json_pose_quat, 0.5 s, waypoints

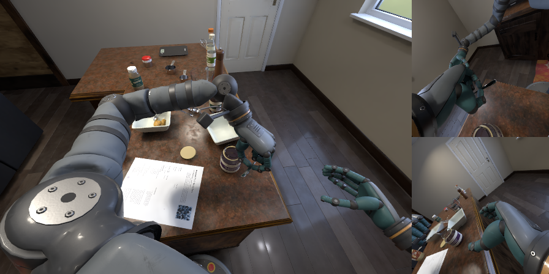R 471 -102 1047, -15 96 -26, 99 15 0, 83, tips 15 -2 124, 21 96 125, 4 96 125, -12 97 122, -28 97 106. L 366 81 1081, -13 -15 -98, -2 99 -15, 0, tips 17 -37 107, 19 -53 108, 7 -44 67, -10 -41 60, -21 -40 54. Camera 117 47 1471, 51 39 -76, 61 -80 0
{"right": {"position": [0.471, -0.102, 1.047], "rotation": [0.462, -0.515, -0.603, -0.397], "gripper": 0.083, "thumb": [0.015, -0.002, 0.124], "index": [0.021, 0.096, 0.125], "middle": [0.004, 0.096, 0.125], "ring": [-0.012, 0.097, 0.122], "little": [-0.028, 0.097, 0.106]}, "left": {"position": [0.366, 0.081, 1.081], "rotation": [0.067, 0.007, -0.995, 0.075], "gripper": 0.000, "thumb": [0.017, -0.037, 0.107], "index": [0.019, -0.053, 0.108], "middle": [0.007, -0.044, 0.067], "ring": [-0.010, -0.041, 0.060], "little": [-0.021, -0.040, 0.054]}}

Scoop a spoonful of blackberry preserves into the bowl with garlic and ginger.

{"right": {"little": [-0.028, 0.098, 0.106]}, "left": {"position": [0.372, 0.102, 1.100], "rotation": [0.214, 0.122, -0.966, 0.077], "thumb": [0.018, -0.041, 0.104], "index": [0.019, -0.050, 0.107], "ring": [-0.010, -0.041, 0.061], "little": [-0.021, -0.040, 0.055]}}
